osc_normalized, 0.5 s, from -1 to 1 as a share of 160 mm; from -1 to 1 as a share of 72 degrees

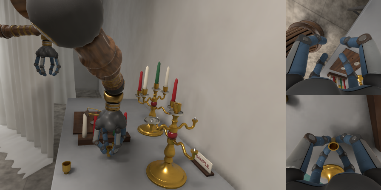R 490 -388 54, 0 0 -100, 99 -15 0, 26, tips 0 -23 179, 23 0 179, 0 22 179, -22 0 178. L 471 359 259, 0 0 -100, 66 75 0, 59, tips 0 40 179, 39 0 179, 0 -39 179, -39 0 179. Camera 93 -936 468, 69 68 -24, 71 -69 11

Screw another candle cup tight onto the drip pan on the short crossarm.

[0.000, -0.208, 0.636, -0.004, -0.002, 0.271, 0.89, 0.000, 0.011, -0.004, -0.020, 0.001, -0.008, 0.004, -0.022, -0.008, 0.023, -0.001, -0.009, 0.000, 0.000, 0.000, 0.000, 0.000, 0.000, 0.39, 0.000, 0.000, 0.000, 0.000, 0.000, 0.000, 0.000, 0.000, 0.000, 0.000, 0.000, 0.000]
